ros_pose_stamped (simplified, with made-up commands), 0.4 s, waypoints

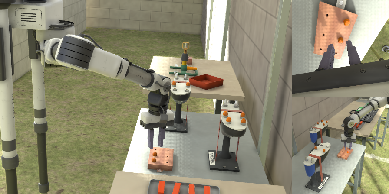R 623 -69 753, 0 1 -100, -86 -52 -1, 29. Base. Camera 694 -1419 1390, -8 94 -32, 99 10 5
pose: {position: {x: 0.6225, y: -0.0693, z: 0.7533}, orientation: {x: -0.870, y: 0.492, z: 0.001, w: 0.005}}
gripper: {position: 0.0288}
base: {forward: 0.0000, left: 0.0000, turn_left: 0.000}

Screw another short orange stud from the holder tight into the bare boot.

pose: {position: {x: 0.6226, y: -0.0695, z: 0.7237}, orientation: {x: -0.870, y: 0.492, z: 0.001, w: 0.005}}
base: {forward: 0.0000, left: -0.0001, turn_left: 0.000}
